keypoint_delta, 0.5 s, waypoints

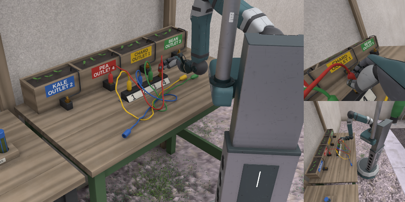R 59 840 1661, -88 44 17, 18 -1 98, 15, tips 17 34 123, 21 64 126, 4 65 124. Base. Camera 1783, 1 53 85, 100 -1 0

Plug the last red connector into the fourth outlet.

R496492504504503515498503485t502527488i499472488m501495498 B500500500
